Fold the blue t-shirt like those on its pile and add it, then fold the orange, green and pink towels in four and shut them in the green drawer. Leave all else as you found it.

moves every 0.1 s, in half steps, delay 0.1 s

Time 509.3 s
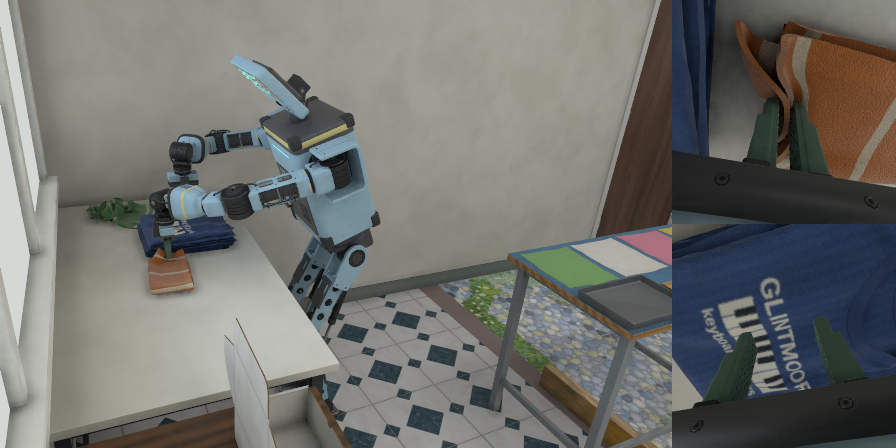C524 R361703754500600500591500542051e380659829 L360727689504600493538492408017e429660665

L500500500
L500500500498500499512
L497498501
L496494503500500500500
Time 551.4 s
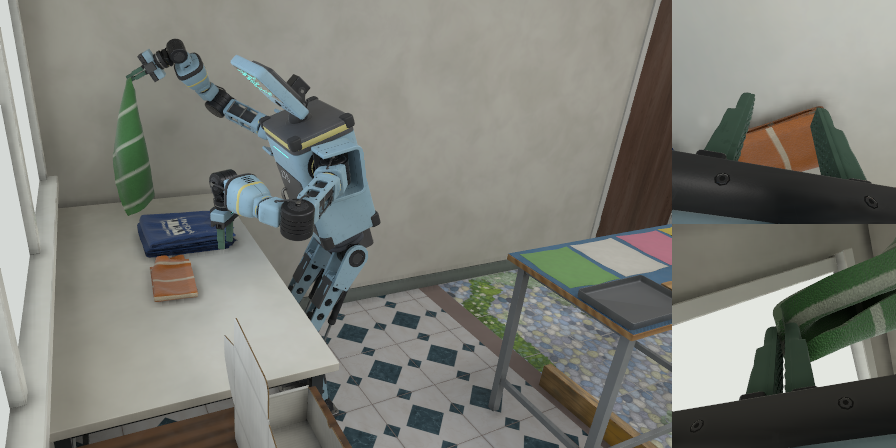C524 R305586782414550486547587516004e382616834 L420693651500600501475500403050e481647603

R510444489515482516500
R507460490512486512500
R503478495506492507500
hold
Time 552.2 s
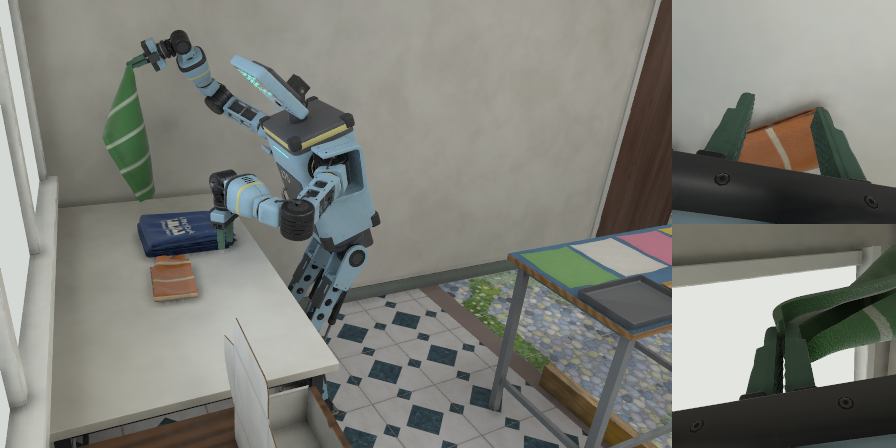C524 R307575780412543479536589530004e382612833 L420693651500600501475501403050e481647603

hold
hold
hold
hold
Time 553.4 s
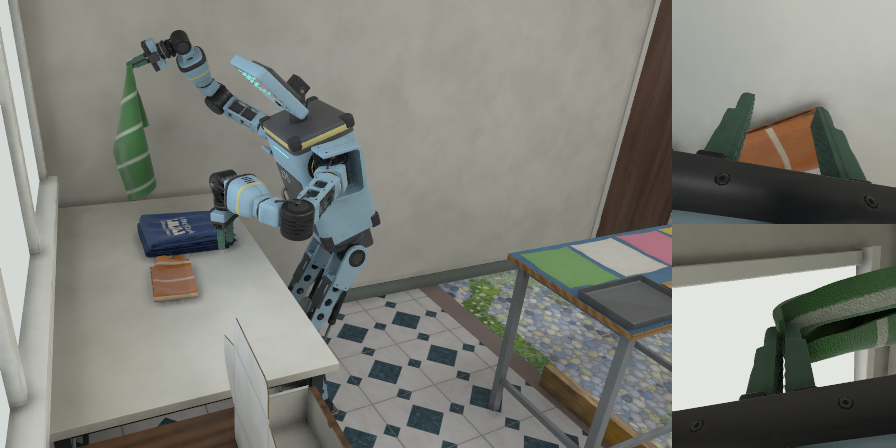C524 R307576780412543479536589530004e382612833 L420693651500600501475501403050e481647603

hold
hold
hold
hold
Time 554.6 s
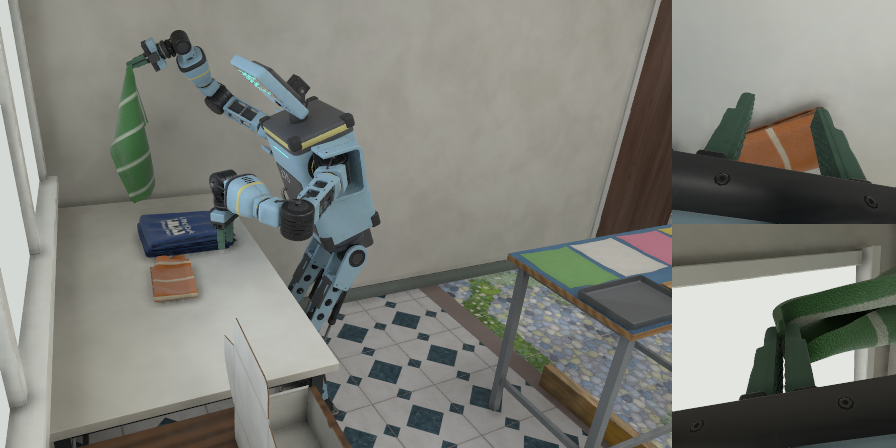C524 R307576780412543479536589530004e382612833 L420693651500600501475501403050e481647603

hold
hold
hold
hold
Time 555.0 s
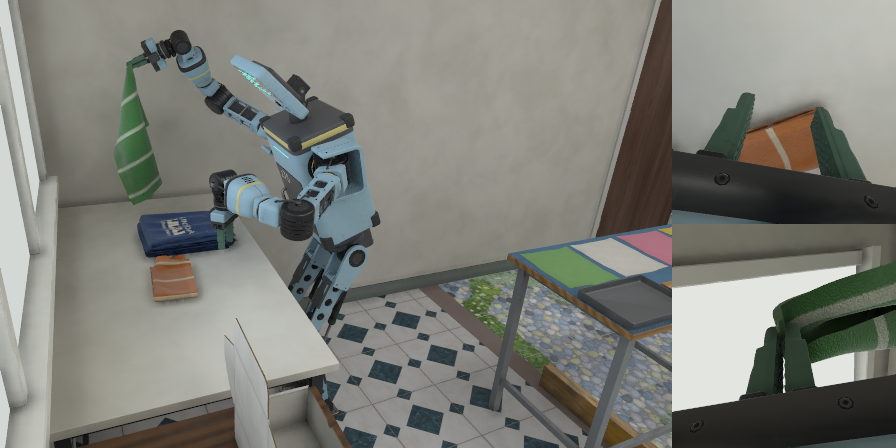C524 R307576780412543479536589530004e382612833 L420693651500600501475501403050e481647603

hold
hold
hold
B499501500
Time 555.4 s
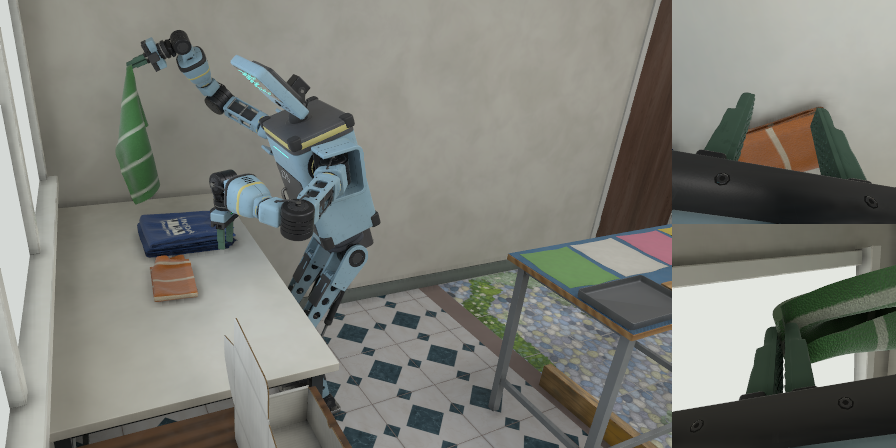C524 R307576780412543479536589530004e382612833 L420693651500600501475501403050e481647603

B498504500
B495508500
B492512500
B489516500
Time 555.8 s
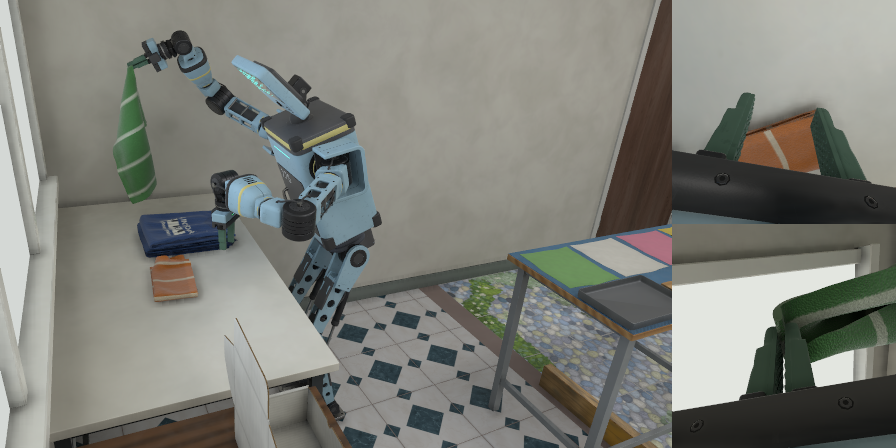C524 R309576779412543479536588530004e384612832 L422693650500600500475501403050e483647602

B487520500
B485524499
B483527499
B480529500
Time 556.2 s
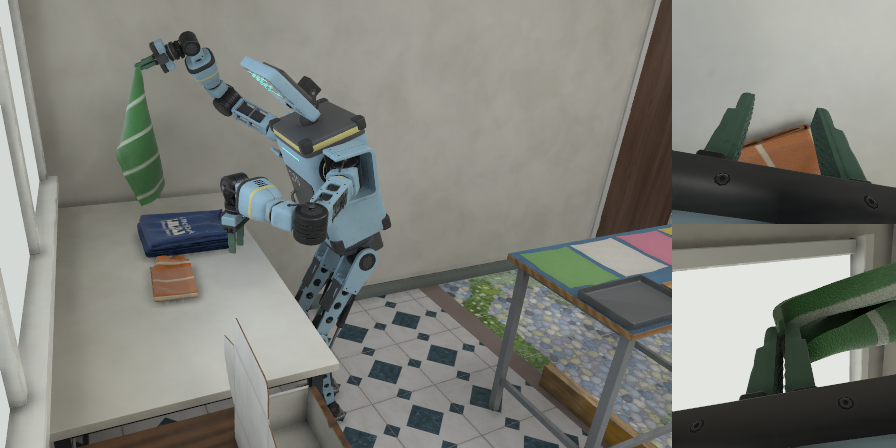C524 R318576774412543479536589530004e392612827 L431693644500600500475500403050e491647597

B479532500
B477535499
B476536499
B475537500
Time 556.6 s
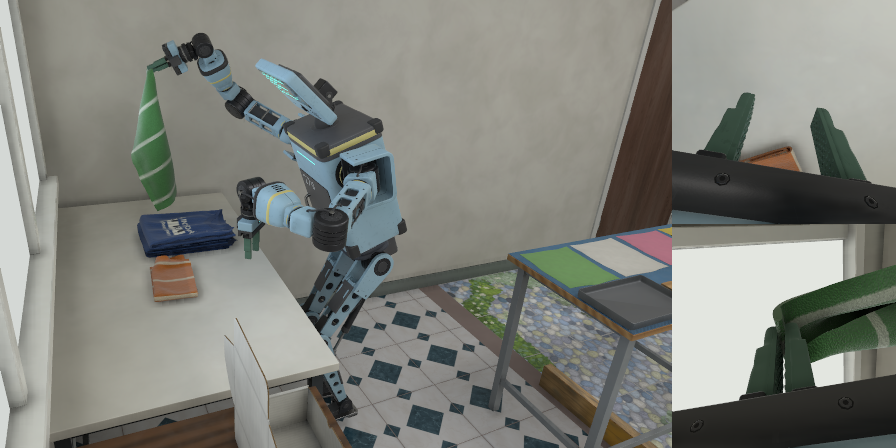C524 R333576765412543479536589530004e406612818 L446693635500600500474500403050e505647588

B475538500
B475539499
B475538499
B476537500
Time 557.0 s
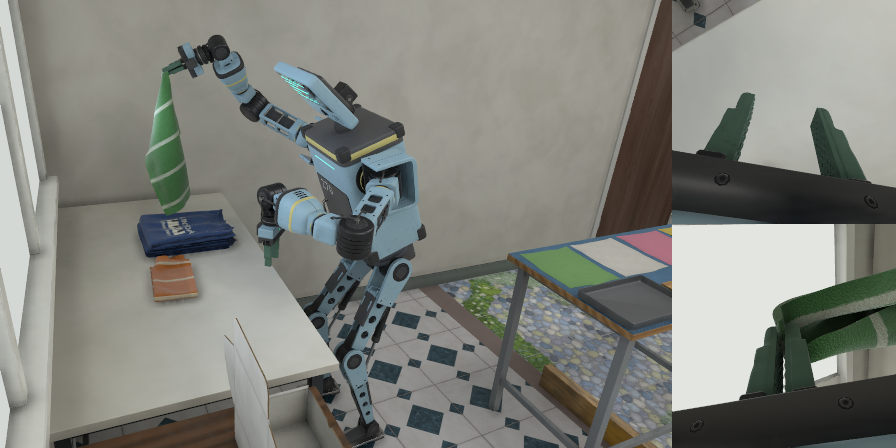C524 R350576755412543479536589530004e423612808 L463693625500600501474501403050e521647578

B476536500
B477535499
B479533499
B480530500
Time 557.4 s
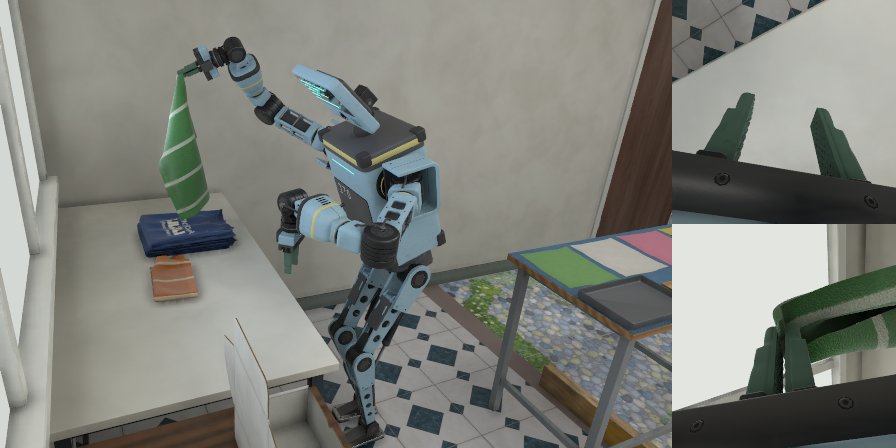C524 R366575745412543480536589530004e439612798 L478693615500600501474501403050e537647568

B482527500
B484524500
B487521499
B489517499
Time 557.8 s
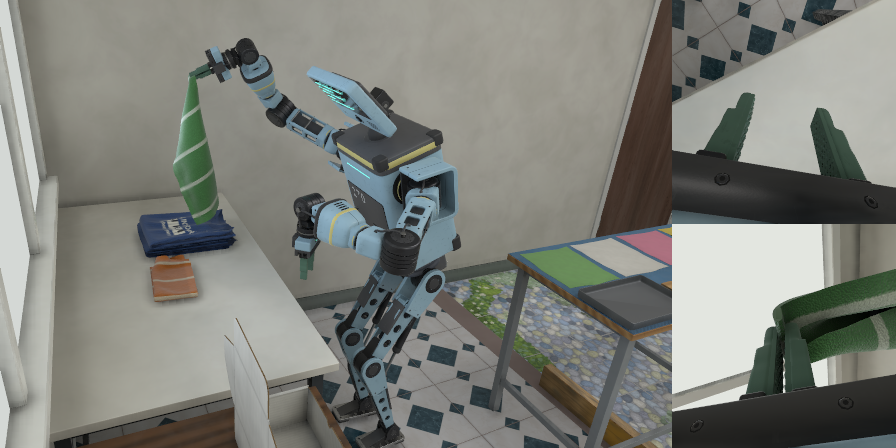C524 R377575738412543480536589530004e452612791 L490693608500600501474501403050e549647561

B492513500
B494509500
hold
hold
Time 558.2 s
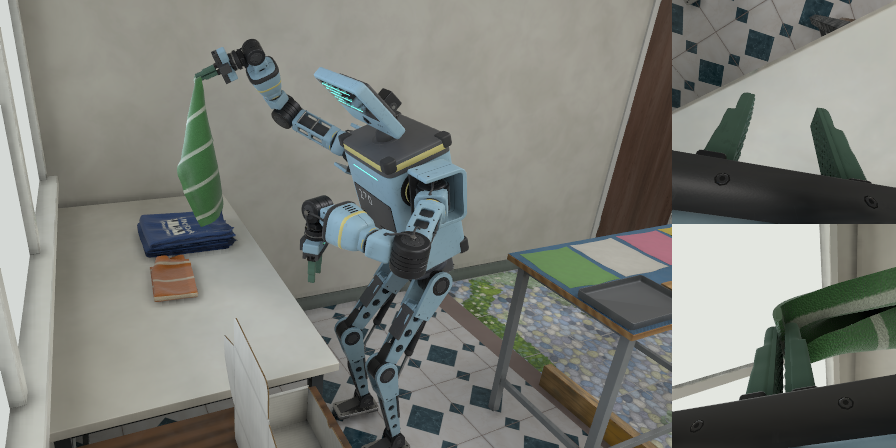C524 R383575735412543480536589530004e458612787 L495693605500600501474501403050e555647557

hold
hold
hold
hold
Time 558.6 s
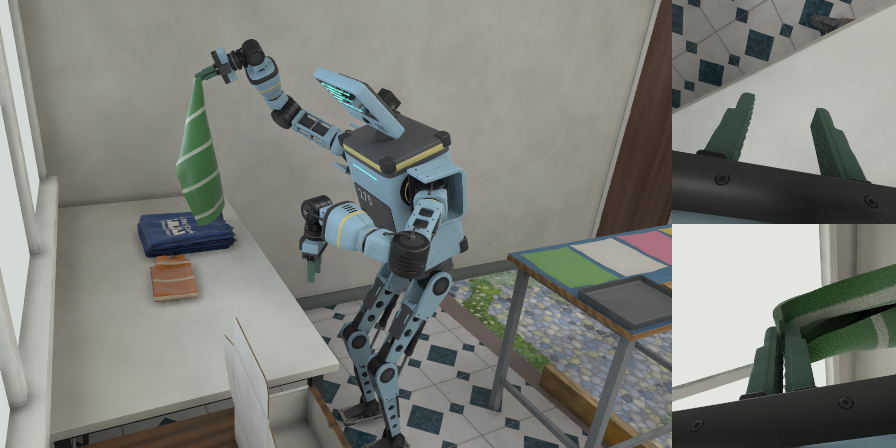C524 R382576736412543480536588529004e458612787 L494693605500600501474501403050e555647557

hold
hold
hold
hold
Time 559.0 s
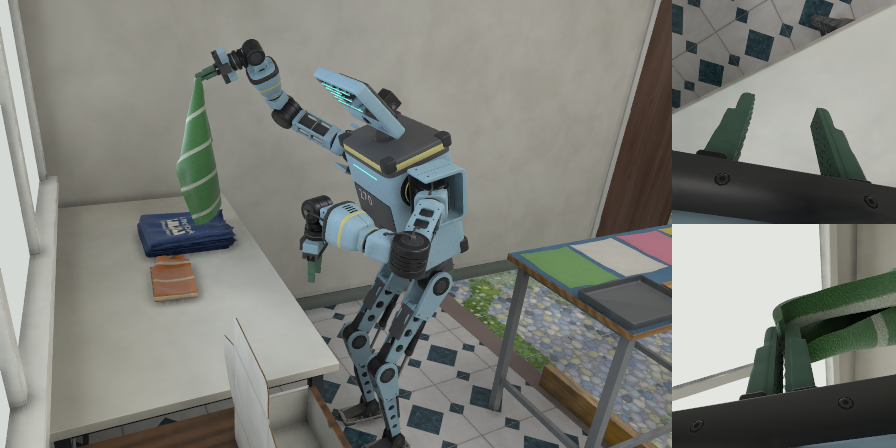C524 R382576736412543480536589529004e458612787 L495693605500600501474501403050e555647557

hold
R504500486504498502500 L494500504500498504500
R508500473509494504500 L487500509499496511500
R514500456515492507500 L482500516498494519500
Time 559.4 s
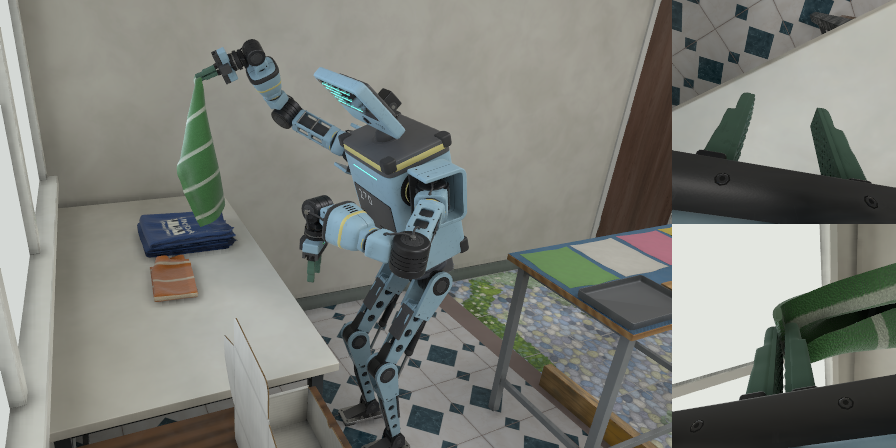C524 R383576734412542479535588531004e458612787 L494693606498600500475500403050e555647557

R518498447518490508500 L476500518498492523500
R519498440520488509500 L474500519499490526500
R520498439521486507500 L474498519499490526500
R520500439521488507500 L473498520497490525500
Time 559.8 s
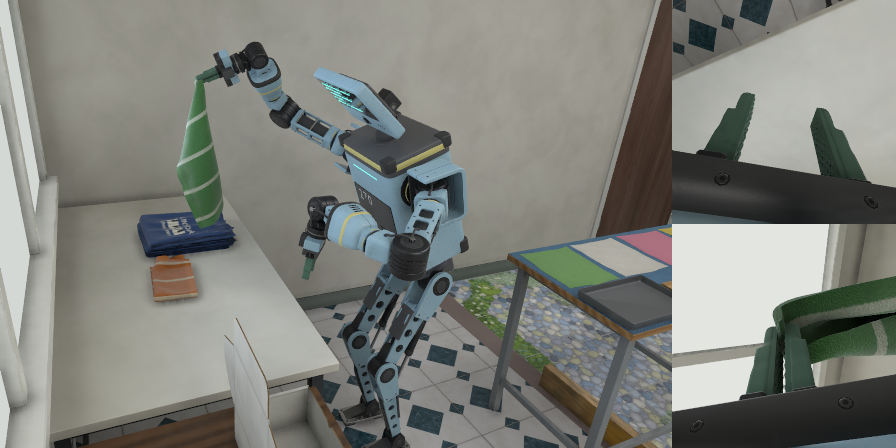C524 R387575722411540478527585545004e456611783 L489693610481598498482495402050e555648557

R519498440518488508500 L473498520497490525500
R519498440518488508500 L474500519499490526500
R519498440520488509500 L474498519499490526500
R520498439520488509500e498482475 L474498519497492525500
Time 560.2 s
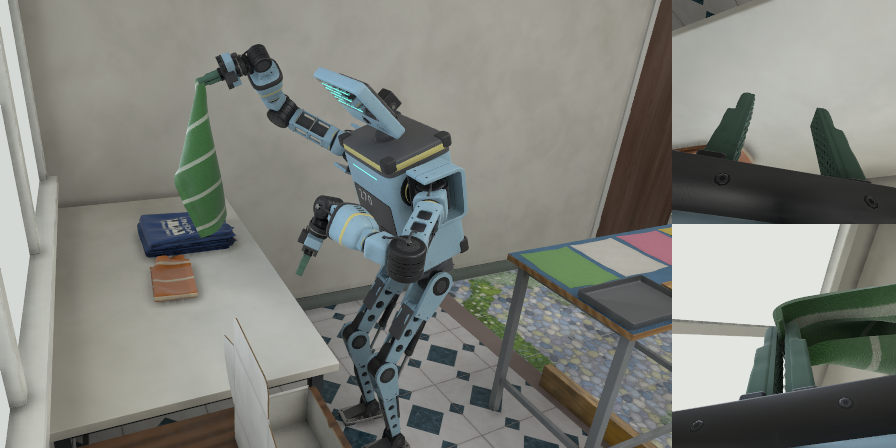C524 R391575709411538476518579559004e455609777 L483693614463593494491490401050e554650558

R520498439520488509500e496484470 L474498519497492525500
R520500439521488507500e495488467 L476496519499490526500
R520502439519488507500e496486465 L476496519499490526500
R519500440518488508500 L476498519498492523500
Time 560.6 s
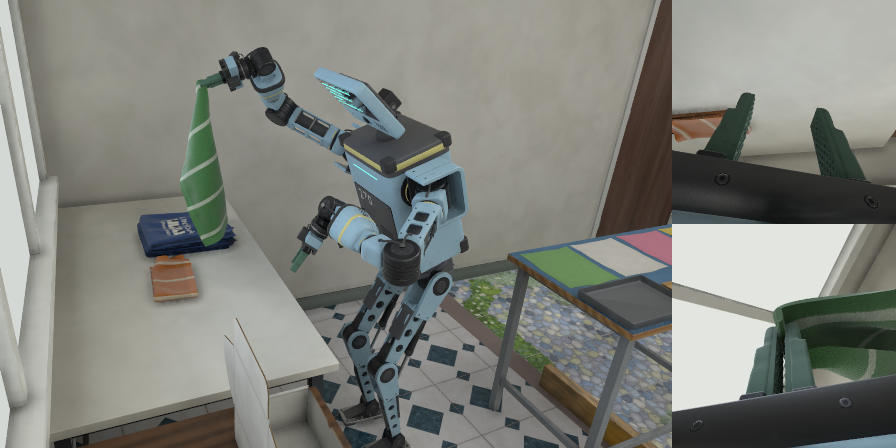C524 R395575696411537474507570571004e454606770 L477692618447584490500488401050e551654560

R519498440520488509500 L474498519498490523500
R519498440520488509500 L474496519497490525500e480518515
R520498439521488507500 L476496518497490525500e480518515
R520500439521488507500 L476496518499490526500e479522517
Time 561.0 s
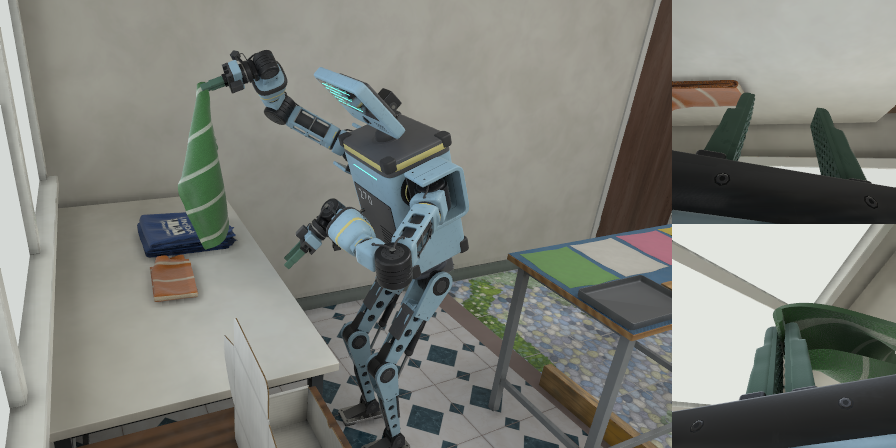C524 R399575683411535471497559581004e453603762 L472692622433573484509486401050e547658563

R520500439518486508500 L476496518499490526500
R519498440518486508500 L476496518497492525500
R521498441520488509500 L476494518497490525500
R522500439520488509500 L478496519497490525500
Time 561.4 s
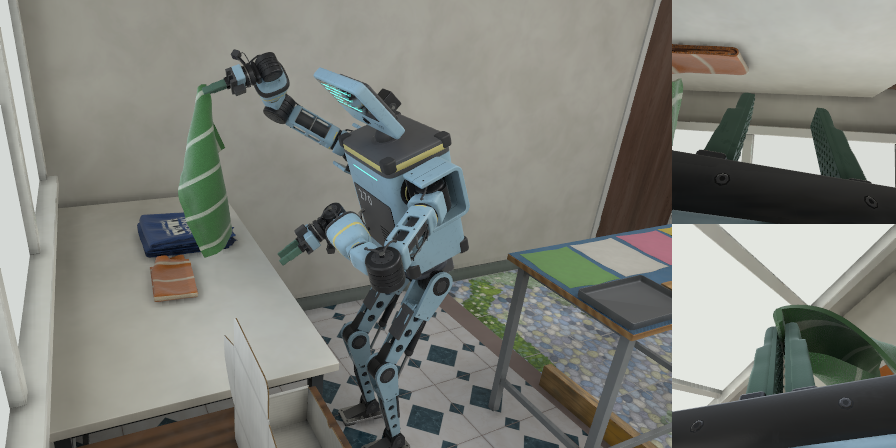C524 R404575670412534468486546588004e454600754 L466691626422559478518487403050e542663567

R520500439518488508500 L478496519497490525500
R520500439518488508500 L476496518497490525500
R519500440520488509500 L476494518497490525500
R522498439520488509500 L478496519497492525500e478518527
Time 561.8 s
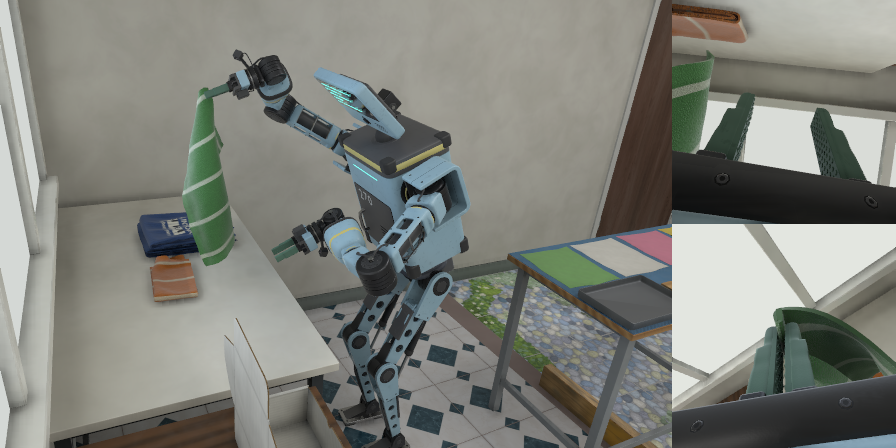C524 R408575657413534465476532591004e455597744 L461690630415543470528490405050e538670573

R522498439520488509500 L480496519499492526500
R520500439520488509500 L479494517499490526500
R519502440519488507500 L479496517498490523500
R519500440518486508500e520482456 L478496519498490523500
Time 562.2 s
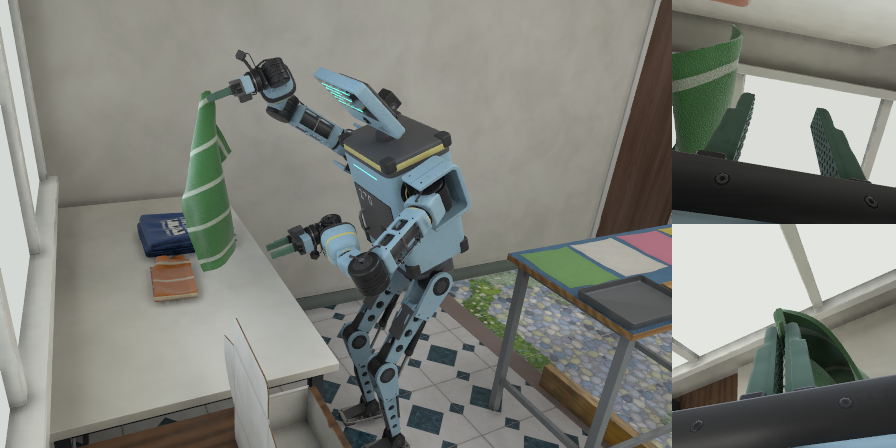C524 R412575644414534463466517593004e458594734 L457689634410526464536494407050e533674579

R521498441518488508500 L481494518497490525500
R517498453516490508500 L484496515497492521500
R512502466511492505500 L489498510498496514500
R506500483505496503500
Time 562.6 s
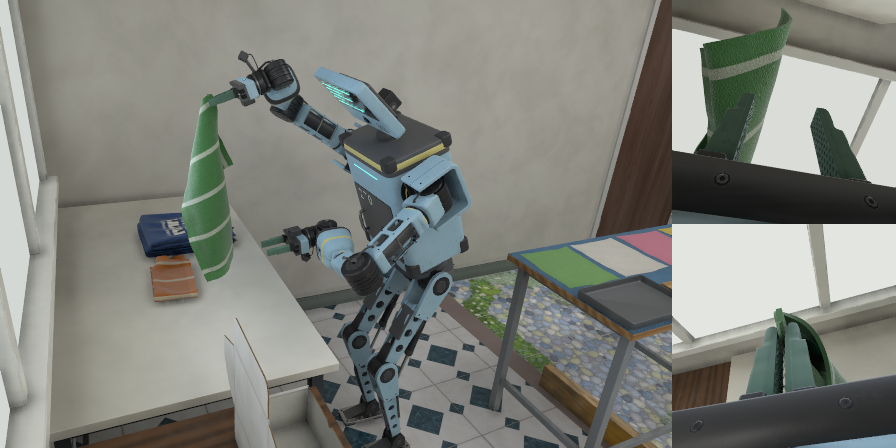C524 R416575633415534460459503591004e463592725 L453688637410510458542499409050e529679587

hold
hold
hold
hold
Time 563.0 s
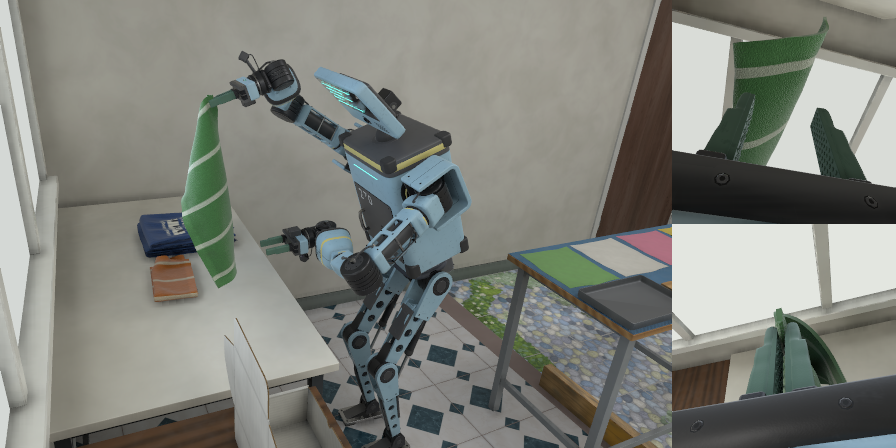C524 R417575632415534460458502591004e464591723 L453688637410509458542499409050e529679588

E500493
E500473
E500453
E500446
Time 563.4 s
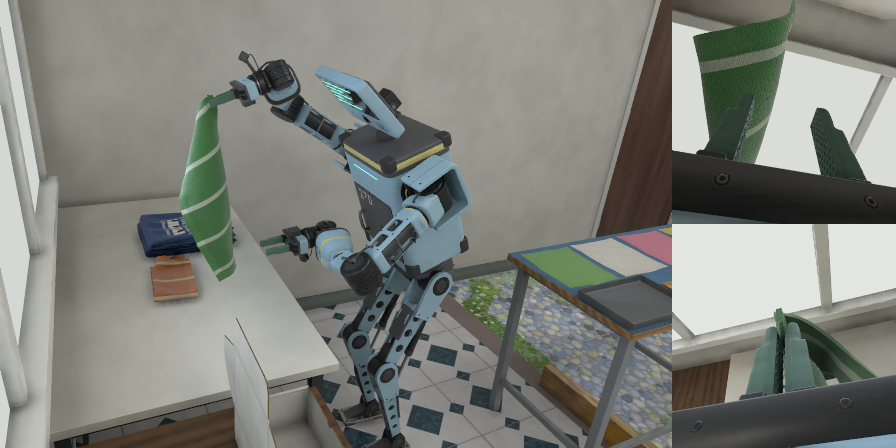C524 R417575632415534460458502591004e464591723 L452688637410509458542499409050e529679588

E500460
hold
hold
hold
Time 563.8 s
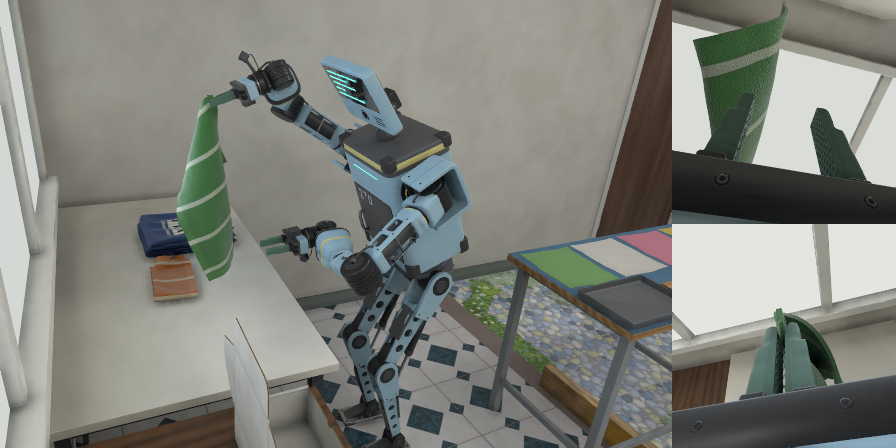C524 R417575632415534460458502591004e464591723 L452688637410509458542499409050e529679588

hold
hold
hold
hold
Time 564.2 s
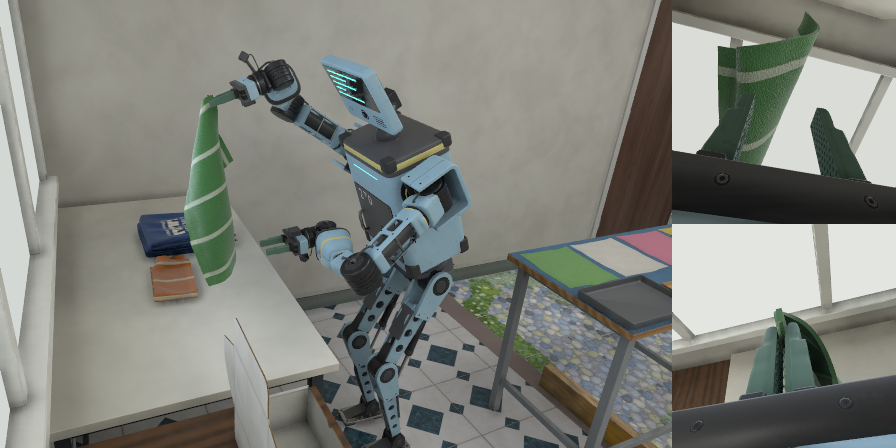C524 R417575632415534460458502591004e464591723 L452688637410509458542499409050e529679588

hold
hold
hold
hold
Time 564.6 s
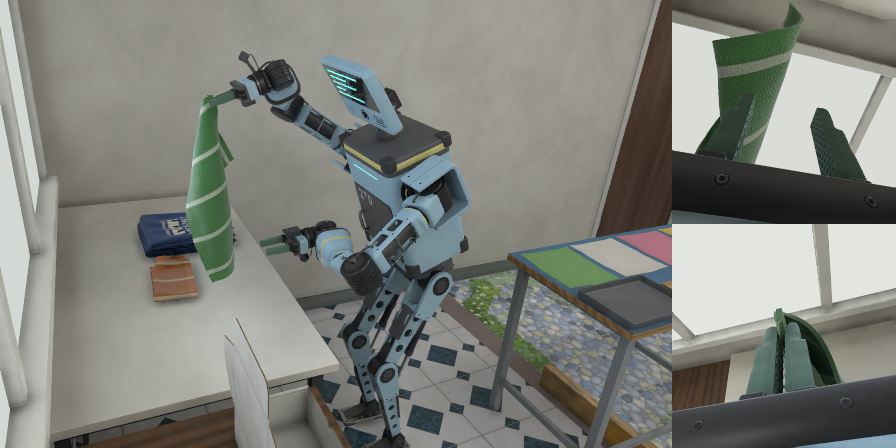C524 R417575632415534460458502591004e464591723 L452688637410509458542499409050e529679588

hold
hold
hold
hold
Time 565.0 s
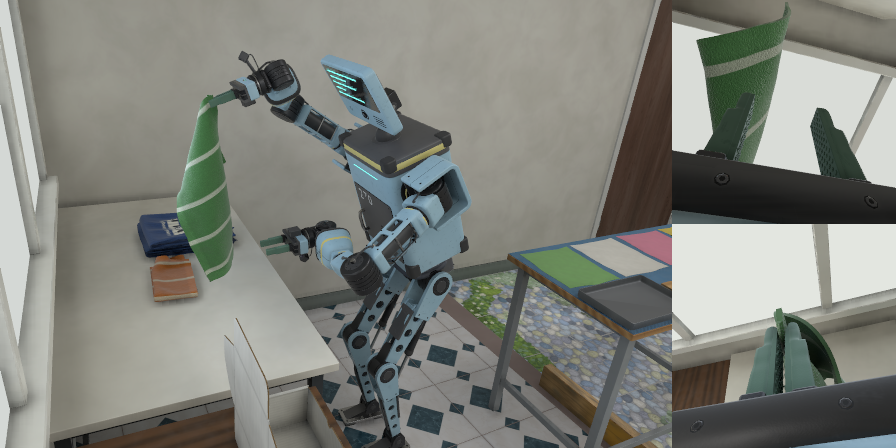C524 R417575632415534460458502591004e464591723 L452688637410509458542499409050e529679588

hold
hold
hold
hold
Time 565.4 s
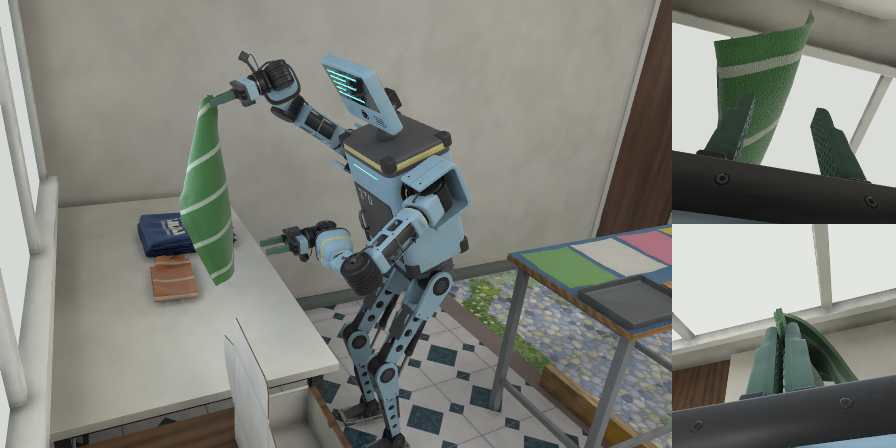C524 R417575632415534460458502591004e464591723 L452688637410509458542499409050e529679588

hold
hold
hold
hold
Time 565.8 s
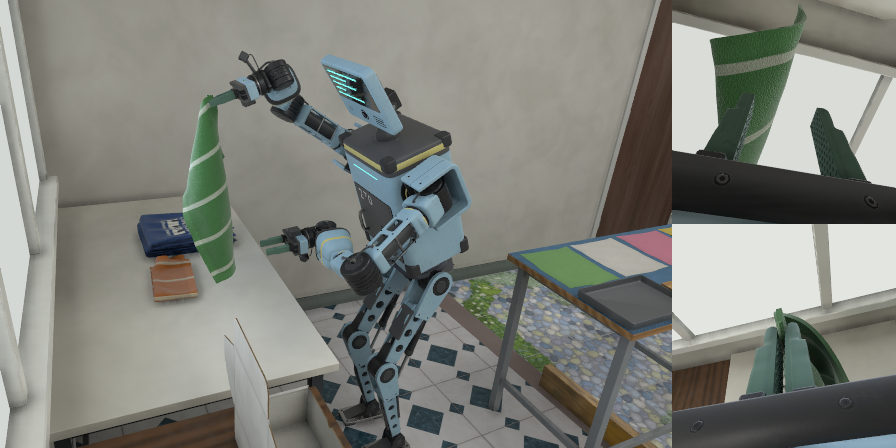C524 R417575632415534460458502591004e464591723 L452688637410509458542499409050e529679588

hold
hold
hold
hold
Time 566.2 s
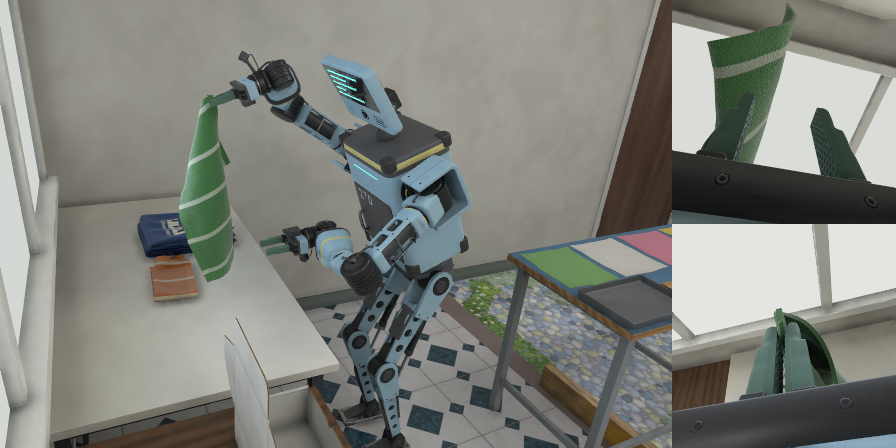C524 R417575632415534460458502591004e464591723 L452688637410509458542499409050e529679588

hold
hold
hold
hold
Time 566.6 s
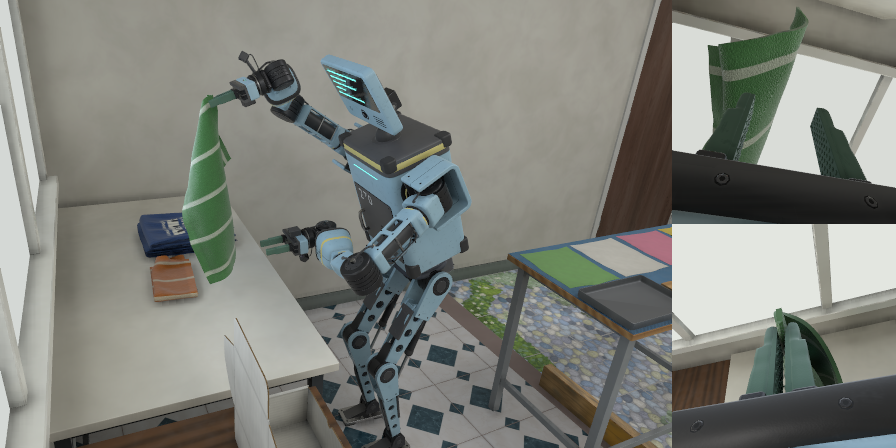C524 R417575632415534460458502591004e464591723 L452688637410509458542499409050e529679588

hold
hold
hold
hold
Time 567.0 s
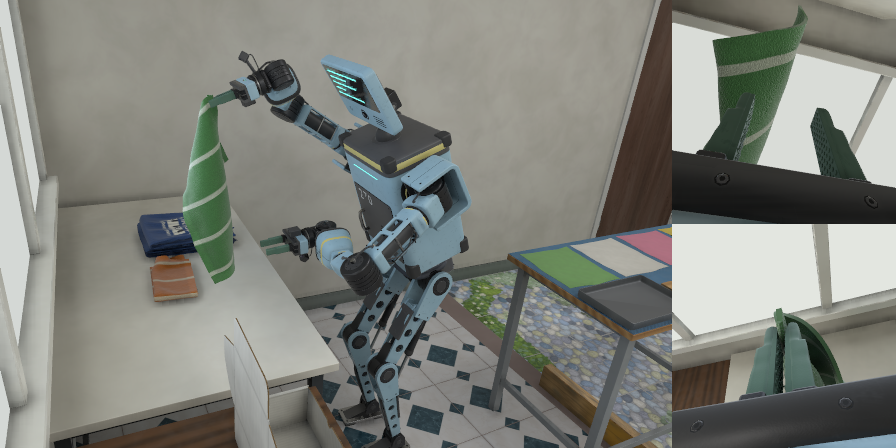C524 R417575632415534460458502591004e464591723 L452688637410509458542499409050e529679588

hold
hold
hold
hold
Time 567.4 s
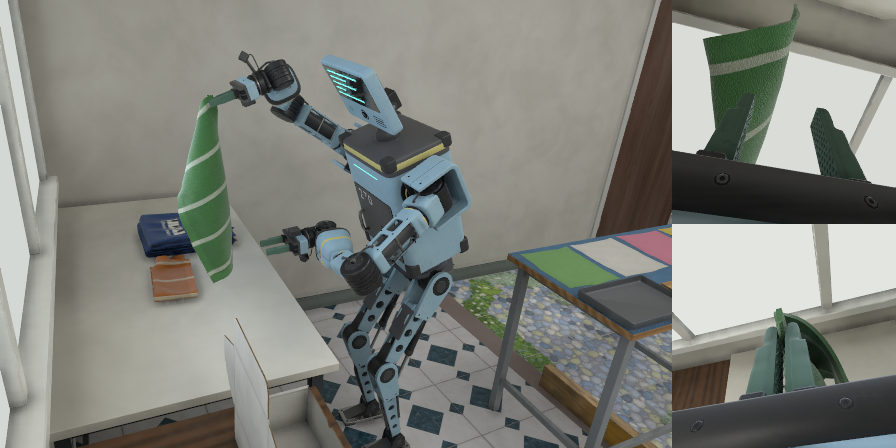C524 R417575632415534460458502591004e464591723 L452688637410509458542499409050e529679588

hold
hold
hold
hold
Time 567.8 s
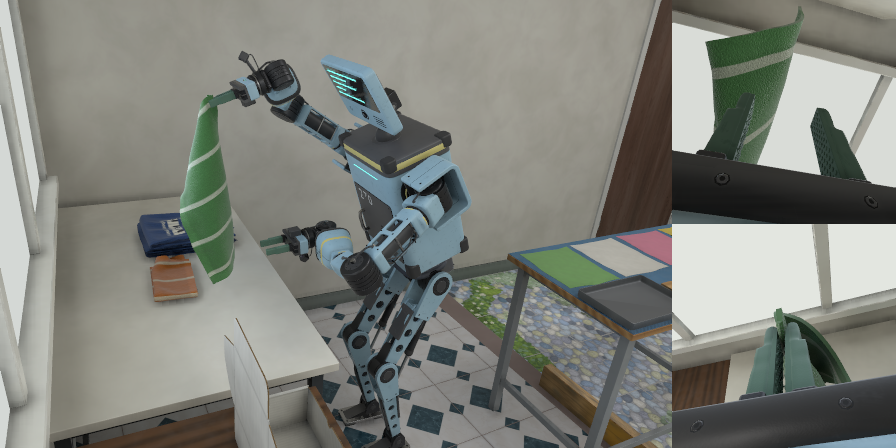C524 R417575632415534460458502591004e464591723 L452688637410509458542499409050e529679588

hold
hold
hold
hold
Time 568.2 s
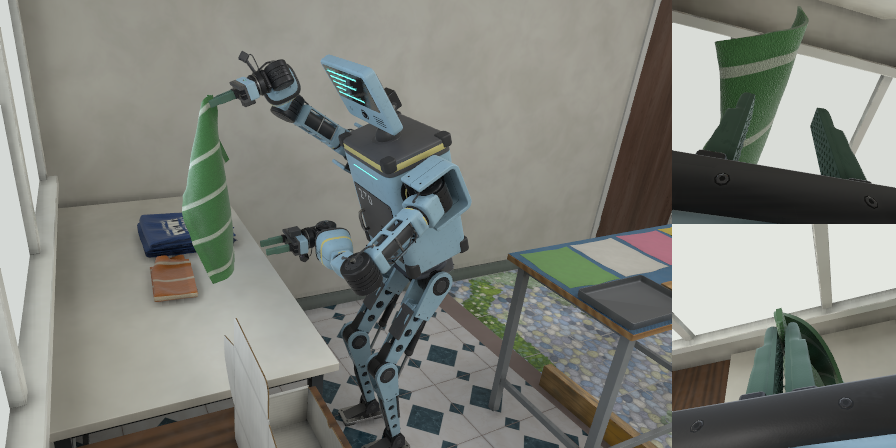C524 R417575632415534460458502591004e464591723 L452688637410509458542499409050e529679588

hold
hold
hold
hold
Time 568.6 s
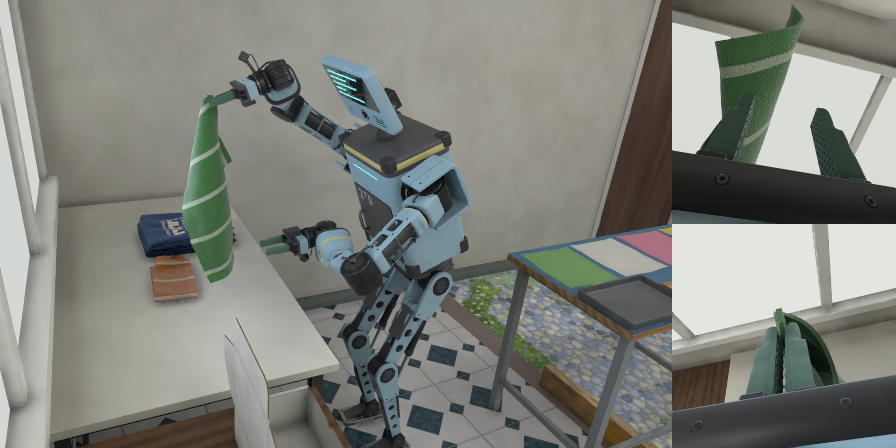C524 R417575632415534460458502591004e464591723 L452688637410509458542499409050e529679588

hold
hold
hold
hold
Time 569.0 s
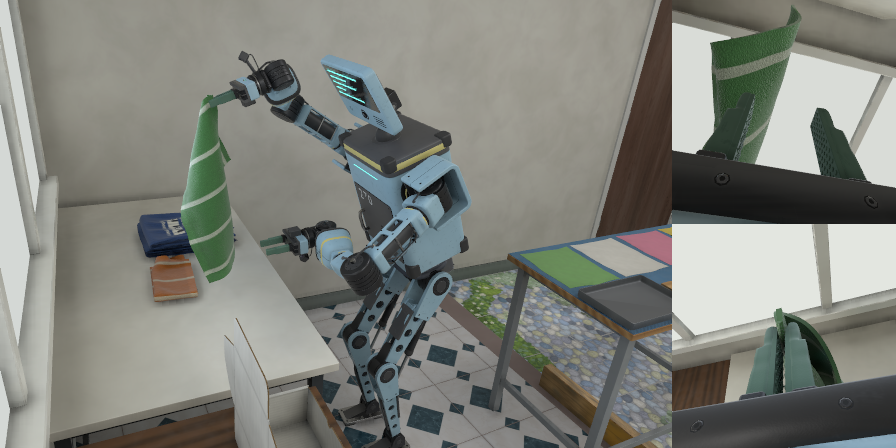C524 R417575632415534460458502591004e464591723 L452688637410509458542499409050e529679588

hold
hold
hold
hold
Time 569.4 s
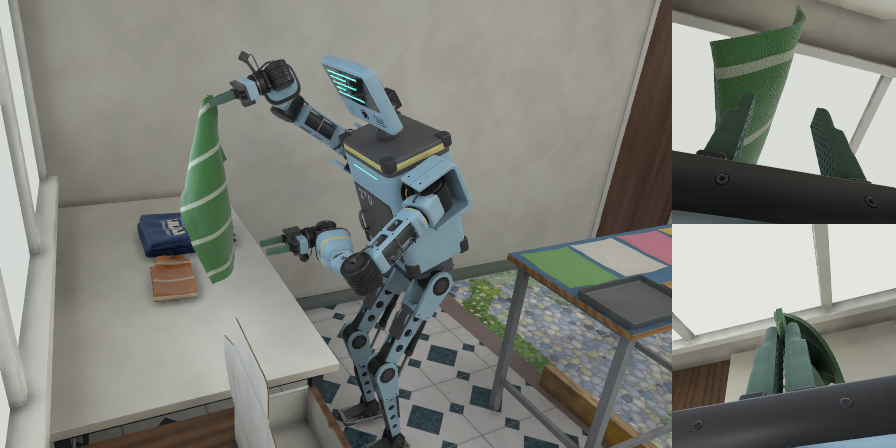C524 R417575632415534460458502591004e464591723 L452688637410509458542499409050e529679588

hold
hold
hold
hold
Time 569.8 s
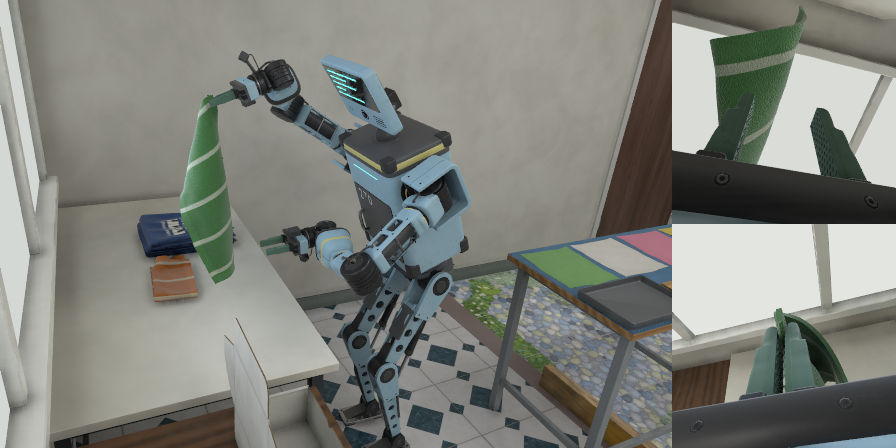C524 R417575632415534460458502591004e464591723 L452688637410509458542499409050e529679588

hold
hold
hold
hold
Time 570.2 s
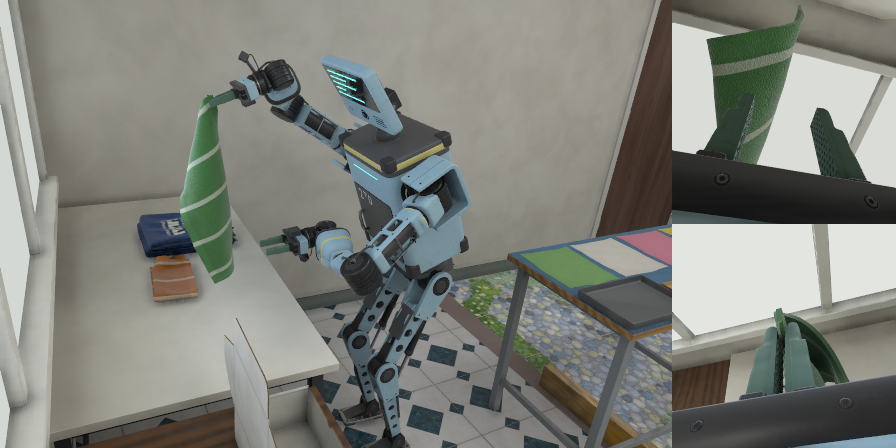C524 R417575632415534460458502591004e464591723 L452688637410509458542499409050e529679588

hold
hold
hold
hold
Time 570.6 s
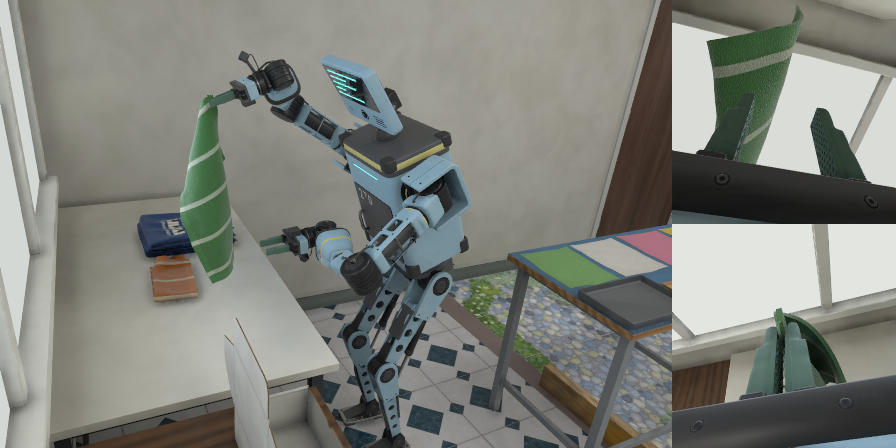C524 R417575632415534460458502591004e464591723 L452688637410509458542499409050e529679588

hold
hold
hold
hold
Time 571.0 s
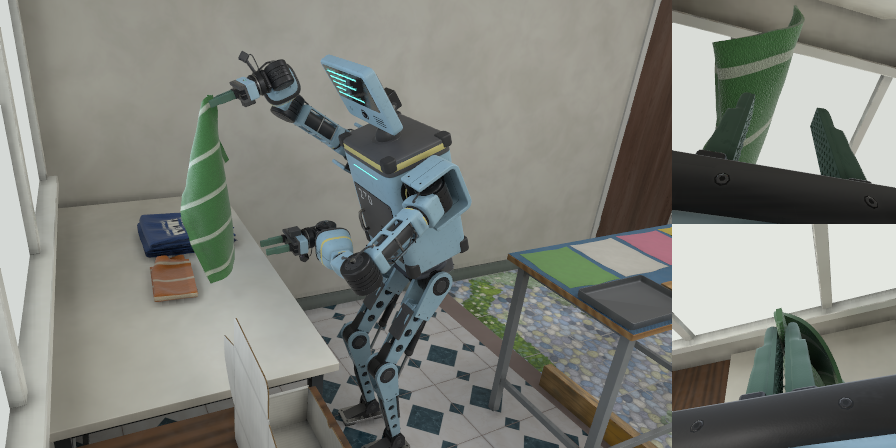C524 R417575632415534460458502591004e464591723 L452688637410509458542499409050e529679588

hold
hold
hold
hold
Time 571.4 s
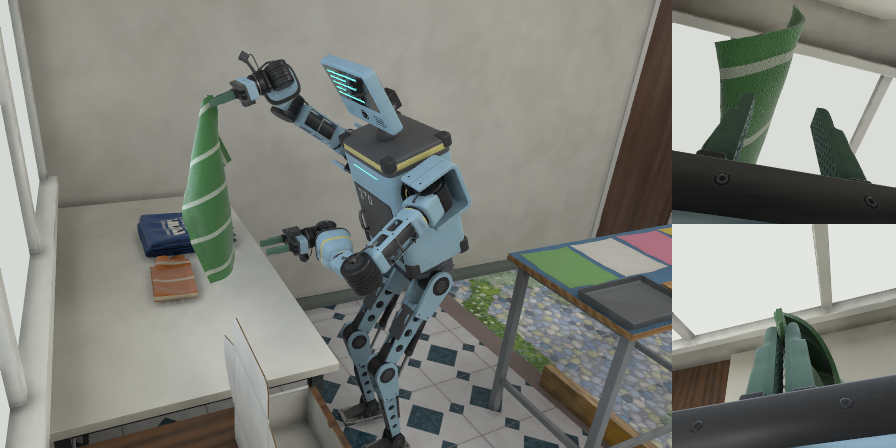C524 R417575632415534460458502591004e464591723 L452688637410509458542499409050e529679588

hold
hold
hold
hold
hold
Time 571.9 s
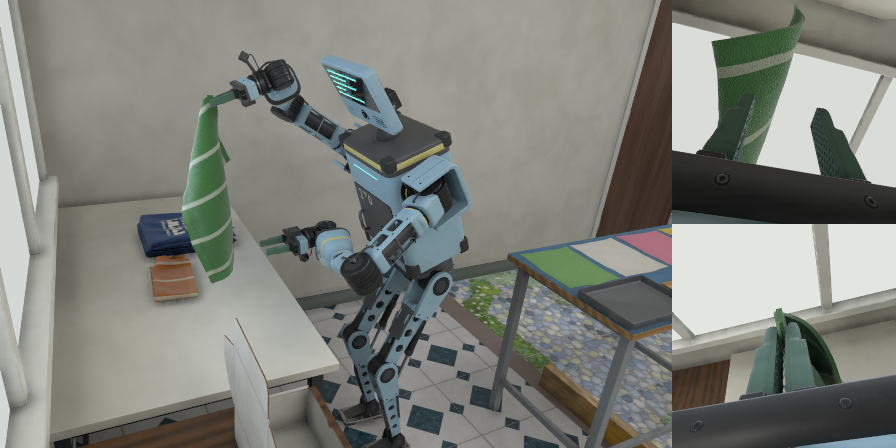C524 R417575632415534460458502591004e464591723 L452688637410509458542499409050e529679588

hold
hold
hold
hold
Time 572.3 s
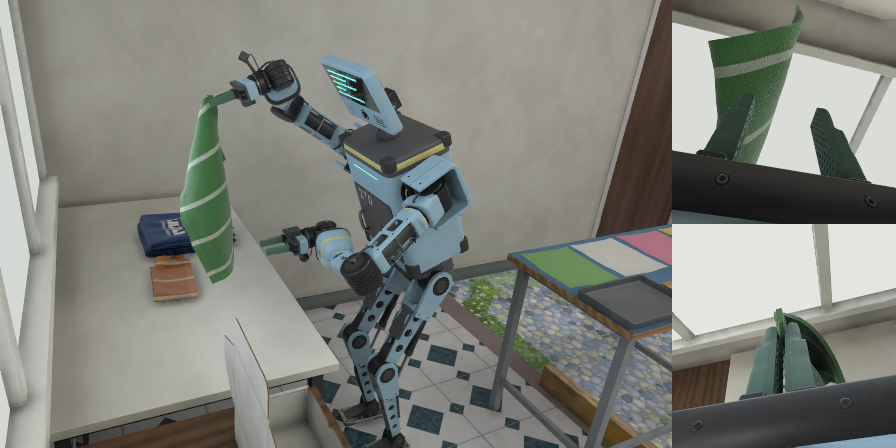C524 R417575632415534460458502591004e464591723 L452688637410509458542499409050e529679588

hold
hold
hold
hold
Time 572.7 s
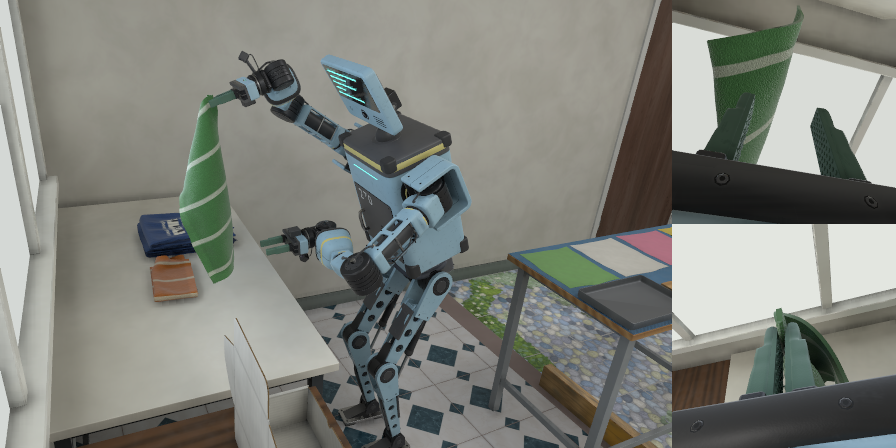C524 R417575632415534460458502591004e464591723 L452688637410509458542499409050e529679588

hold
hold
hold
hold
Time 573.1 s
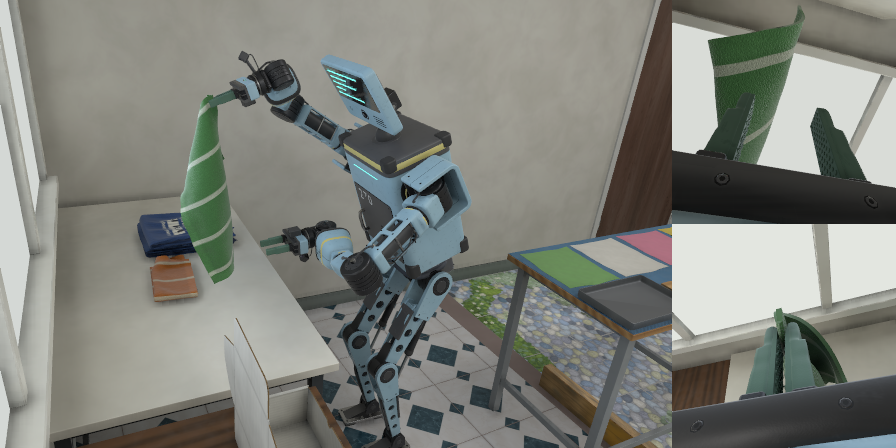C524 R417575632415534460458502591004e464591723 L452688637410509458542499409050e529679588

hold
hold
hold
hold
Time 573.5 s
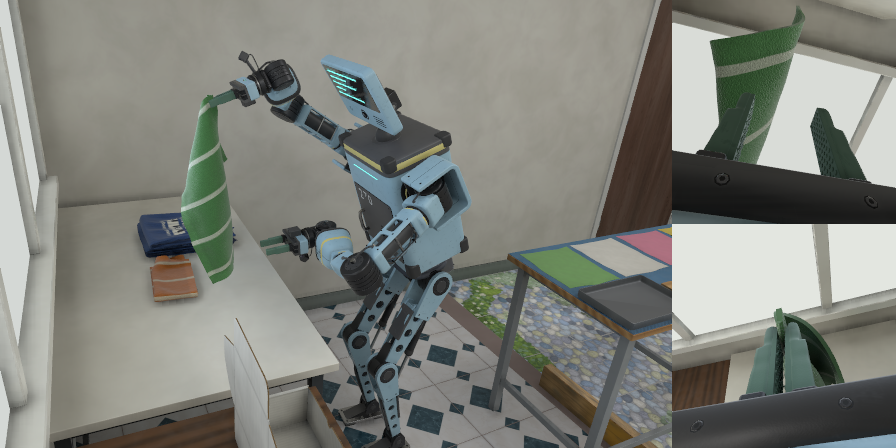C524 R417575632415534460458502591004e464591723 L452688637410509458542499409050e529679588

hold
hold
hold
hold
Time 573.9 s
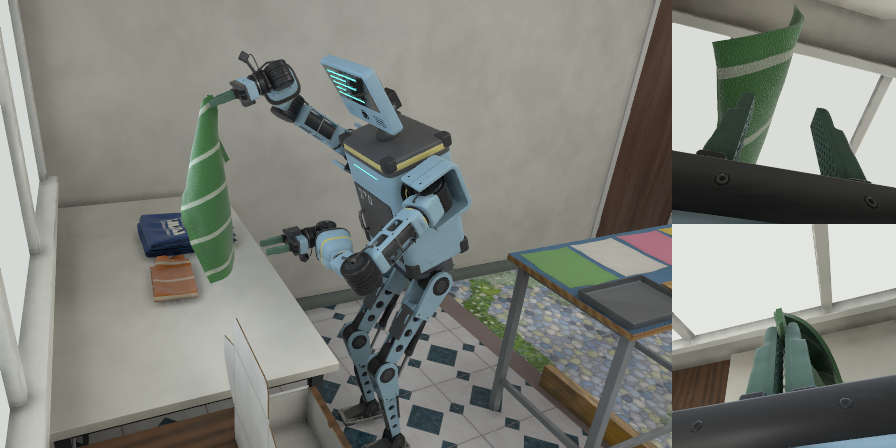C524 R417575632415534460458502591004e464591723 L452688637410509458542499409050e529679588

hold
hold
hold
Re505492504
R501500498e511480510
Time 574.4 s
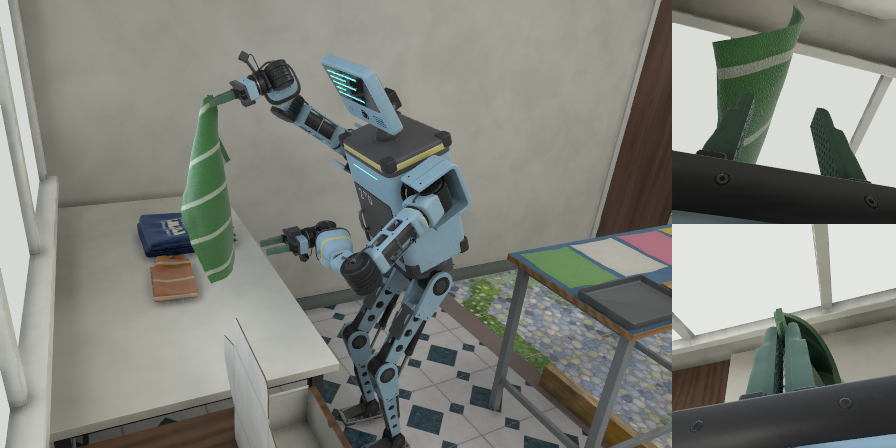C524 R417575632415534460458502591004e464591723 L452688637410509458542499409050e529679588

Re516472512
R502496501e518470513
Re516474512 Le497496501
R502498501498500499500
